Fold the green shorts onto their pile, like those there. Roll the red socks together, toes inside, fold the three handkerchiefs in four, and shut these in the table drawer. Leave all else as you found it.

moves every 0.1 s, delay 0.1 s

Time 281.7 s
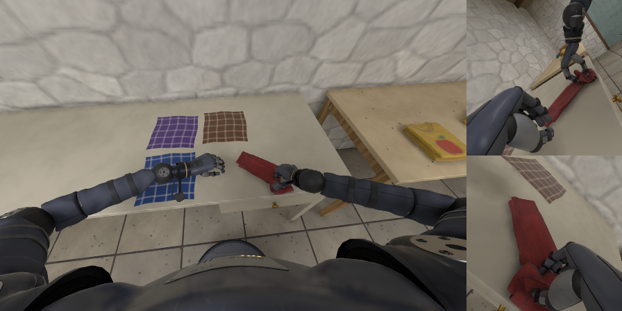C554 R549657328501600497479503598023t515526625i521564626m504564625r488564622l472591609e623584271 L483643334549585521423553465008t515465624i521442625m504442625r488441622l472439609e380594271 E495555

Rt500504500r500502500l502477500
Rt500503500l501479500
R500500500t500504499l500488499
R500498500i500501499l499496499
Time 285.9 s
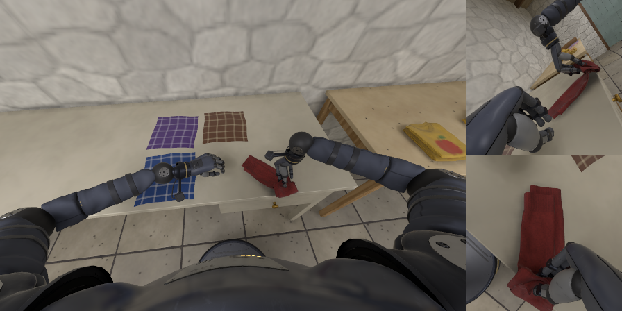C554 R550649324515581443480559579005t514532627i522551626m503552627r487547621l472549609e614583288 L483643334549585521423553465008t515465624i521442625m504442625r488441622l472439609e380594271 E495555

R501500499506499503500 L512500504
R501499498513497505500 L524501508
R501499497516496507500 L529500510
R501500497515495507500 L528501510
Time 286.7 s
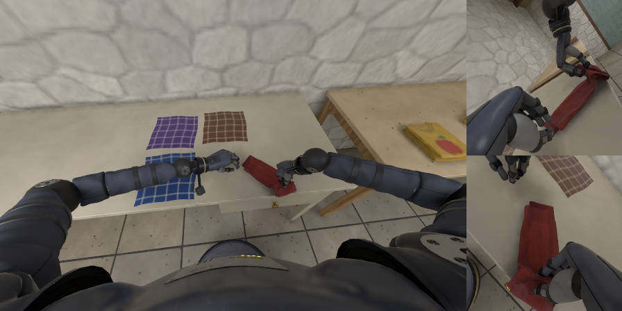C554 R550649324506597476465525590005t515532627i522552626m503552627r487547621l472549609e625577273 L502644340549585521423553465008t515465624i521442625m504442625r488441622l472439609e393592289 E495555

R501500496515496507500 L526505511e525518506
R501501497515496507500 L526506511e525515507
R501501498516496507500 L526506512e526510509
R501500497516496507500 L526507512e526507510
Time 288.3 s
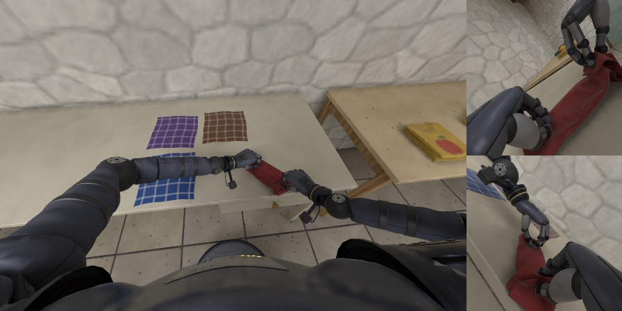C554 R550650323481593532452463580004t515533626i522553626m503553627r487547621l472549609e631573255 L525658350549585521423553465000t516457622i521445624m504443624r488446622l472445609e419592304 E495555

Lt500503501r500501500e500500500
Lt500503501i500499500e500500500
Lr500501500l500501500e500500500
hold
Rt501520495i498491497 L500501500t499503501
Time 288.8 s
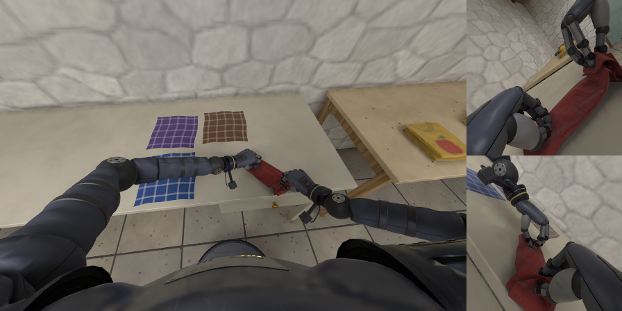C554 R550650323481593532452463580004t515533626i522553626m503553627r487547621l472549609e631573255 L525658350549585521423553465000t516459622i521444624m504444625r488448622l472446609e419592304 E495555

Rt501518495i499492497 L500505500t499504502m500499501
R501499499t501517495 L500507500i500499501
R503498497501500501500t501516495i499492497
R504498496502499502500t501516496m501494497
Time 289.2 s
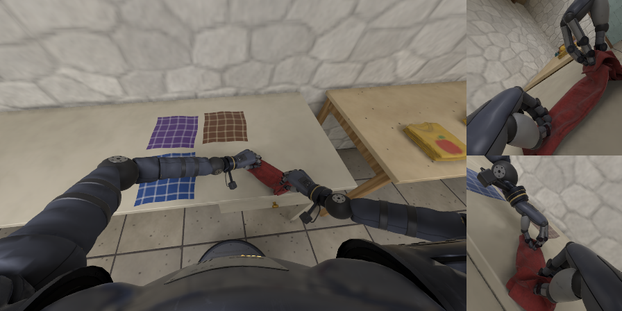C554 R551649322481592533452462579005t515533627i522552626m503552627r487547621l472549609e632572255 L525659350549584522423554465000t516456622i521443625m504443626r488448622l472446609e421592305 E495555

R504497495502499502500i499494498 Li500501500m500501500r500501500l500501500
R505497495502500501500
R505497495502500501500t501516496
R504497495502500501500 Li500501500
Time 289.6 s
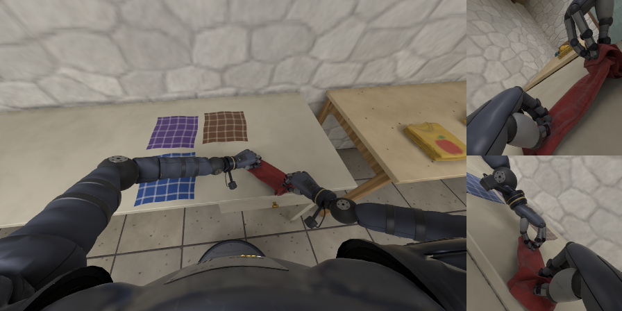C554 R553648320478591536453458578005t515533627i522552626m503552627r487547621l472549609e633568253 L525659350549584522423554465000t516456622i521443626m504443626r488449622l472447609e420592305 E495555

R504497495502500501500
R505497495502500501500
R505497495502500502500 Lr500501500
R504497495502500502500 Ll501501500
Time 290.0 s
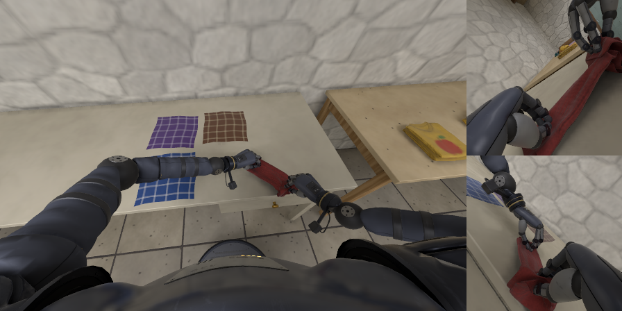C554 R554646318477589539454455576005t515533627i522552626m503552627r487547621l472549609e633565252 L525659350549584522423554465000t516456622i521443626m504444626r488449622l472447609e420592305 E495555

R505497495i499494498
R504498496501500501500
R502499498
hold
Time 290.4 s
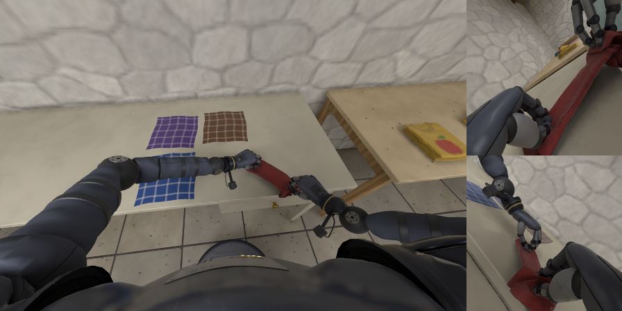C554 R556645316475588540454453575005t515533627i521552626m503552627r487547621l472549609e634563252 L526659350549584522423554465000t516455622i521443626m504444626r488450622l473448609e421592305 E495555

hold
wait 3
R502499498501500500500
R504499496t501515496
R505499495t500514496i499494498
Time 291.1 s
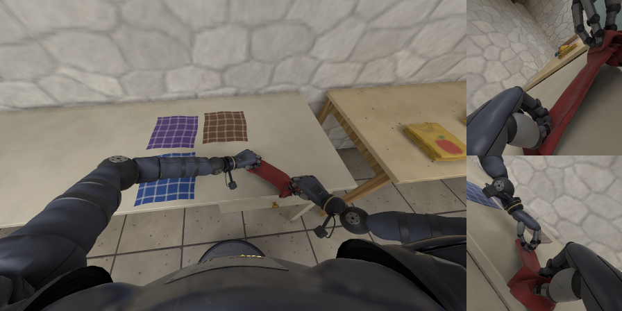C554 R556645315475588541454452575004t515533627i521552626m503552627r487547621l472549609e634561252 L526659350549584521423554465000t516455622i521443626m504444626r488450622l473448609e421592305 E495555

R504499495501500501500
R504499495t500513497m501495498
R505499495
R505498496
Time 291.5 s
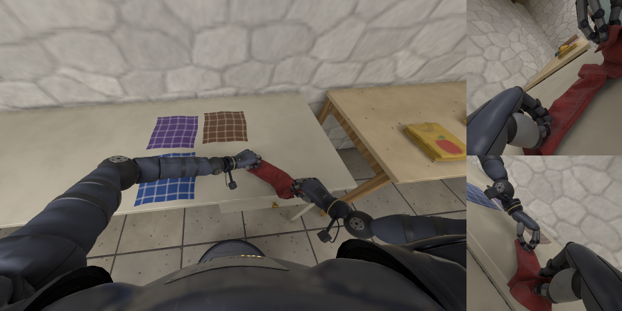C554 R558645313475587542455451574003t514534626i521552626m503551627r487547621l472549609e634559253 L526659350549584522423553465000t516455622i521443626m504444626r488450622l473448609e421592305 E495555

R504498496501500501500
R504499496
R504500496
R503500497
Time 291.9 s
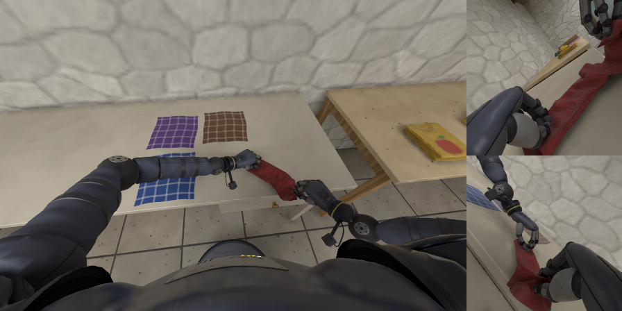C554 R560644311474587543455450574003t514534627i521552626m503551627r487547621l472549609e635556253 L526659350549584522423554465000t516455622i521443626m504444626r488450622l473448609e421592305 E495555

hold
hold
hold
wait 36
R500500503494503497500 L498503501
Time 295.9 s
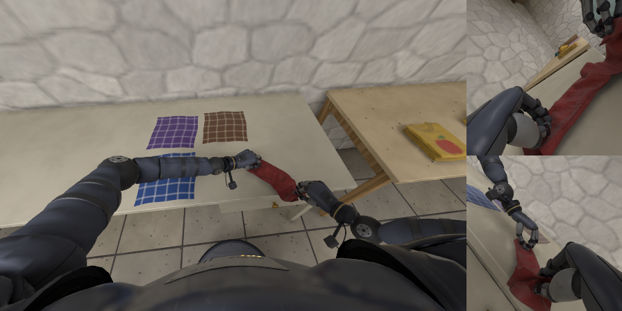C554 R561644310474587543455450574003t514534627i521552626m503551627r487547621l472549609e635556253 L526659350549584522423554465000t516455622i521443626m504444626r488450622l473448609e421592305 E495555

R499500505488505494500t501516495i500493497m501495497 L497501503
R498499505485505492500t502521494i499491497m501493497 L496501504
R498499505485505492500 L496502504m500501500
R498500504485505493500i499491497 L496502504i500501500
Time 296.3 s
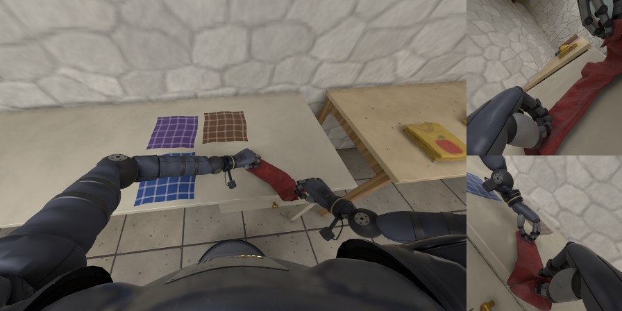C554 R561644312484595528457468584002t514534626i521552626m504551627r487547621l472549609e635554254 L525658351549585521423553465000t516456622i521444626m504444626r488450622l473448609e420590306 E495555

R498501504486505493500t502521493 L497502504
R498501504486505493500 L498502504
R498501504485505493500 L497502504t499505502
R498502505484505493500 L497503503
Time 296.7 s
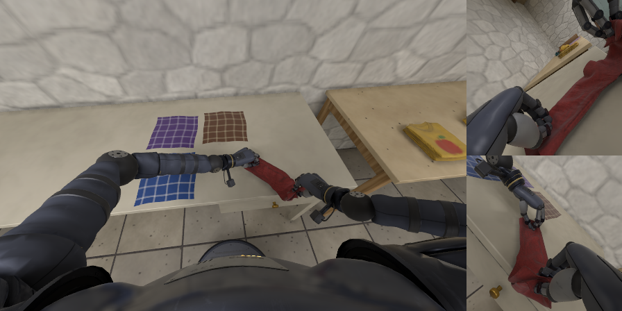C554 R560644313496600508462490592002t515535626i521552626m504551627r487547621l472549609e634560255 L524658353549585521423553465000t516457623i521444626m504444626r488450622l473448609e421588307 E495555

R498502505484504493500 L497503503i500501500r500501500
R498502504483504493500 L497502504l500501500
R498503505483503494500 L497502504m500501500
R498503505483503495500 L497503504i500502499
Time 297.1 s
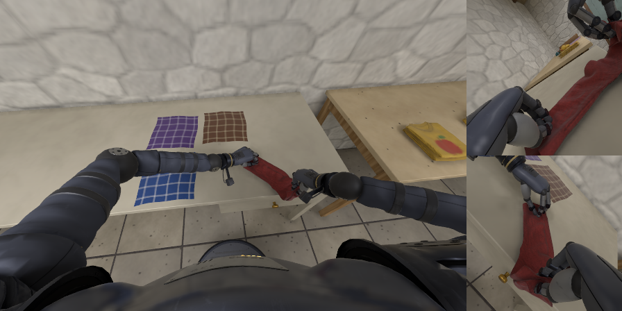C554 R560645314505599484468517593002t515535626i521552626m504551627r487547621l472549609e631572259 L523658354549585521423553465000t517456623i521444626m504445626r488450622l473448609e422586308 E495555

R499503506483503495500 L497503504
R498503506483504495500 L497502504
R498504506483504495500 L497503504
R498505506483503495500
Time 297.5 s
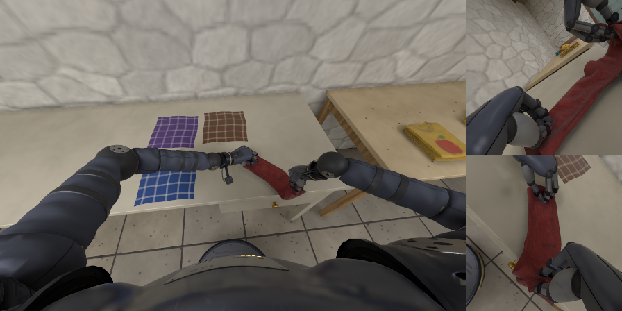C554 R559646315510591459474542587002t515535626i521552626m504551627r487547621l472549609e624583267 L522658356549585521423553465000t517456623i521445626m504445625r488450622l473449609e422585309 E495555

R499505507483503495500 L498502501
R499505507484503494500 L498496501
R498505507484503494500 L496489500
R498505507489502496500 L489483495t499503501
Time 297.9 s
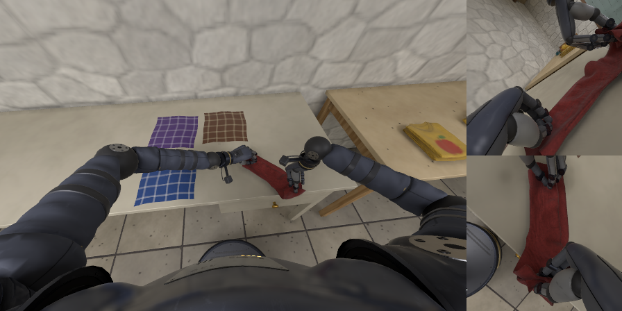C554 R559648317514579440481562576002t515535626i521552626m504551627r487547621l472549609e618590275 L521658356549585521423553465000t516458623i521445625m504445625r488451622l473449609e422584309 E495555

R498504508495501498500 L480480489t499505500i500496500m500496500r500494500l499490500
R498505508498500499500 L474482484
R497505508499500500500 L473485482r500494500l500493500
R498505509499500500500 L473488482500500500500r500495500
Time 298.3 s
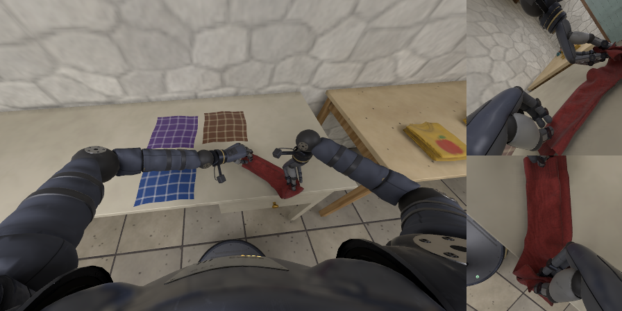C554 R558649320515571431485571569002t515535626i521552626m504551627r487547621l472549609e613593281 L514650352548585522423553465007t515464624i521443625m504442625r488446622l472441609e409583305 E495555

R499505509 L473490481
R498505509 L473492480
R498504509502500500500 L473493479
R498503509 L473494479e474489484
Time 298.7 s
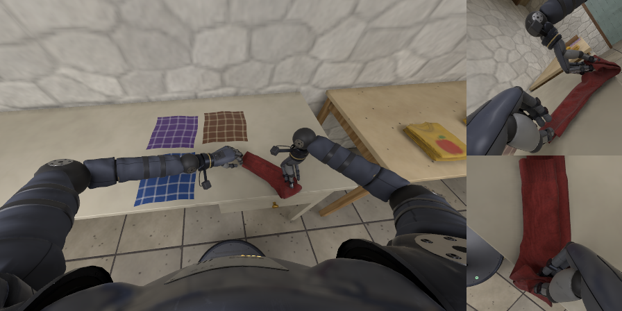C554 R557652324515570430485571568002t515535626i521552626m504551627r487547621l472549609e609595284 L500645343548585522423553465009t515465624i521442625m504441626r488441622l472439609e391583294 E495555

R498503509502500501500 L474497479e476487485
R498502506502500501500 L483498486e485490490
L494499494e495495497
Le500498501
